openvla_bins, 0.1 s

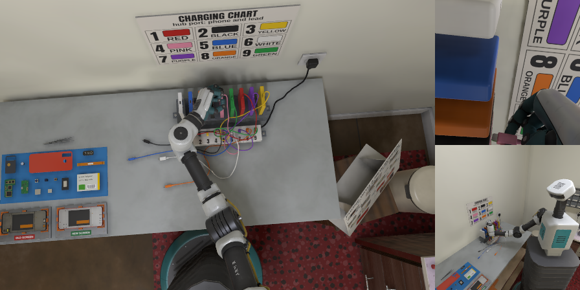R 27 -165 1132, 85 -19 50, -15 -98 -13, 0, tips 15 36 106, 19 55 108, 7 45 62, -10 43 56, -22 42 51. Base. Camera 2091, -1 -17 -99

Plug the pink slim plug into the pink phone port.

129 129 128 126 129 137 0 128 128 127 128 128 128 128 128 128 128 128 128 128 128 128 128 128 128
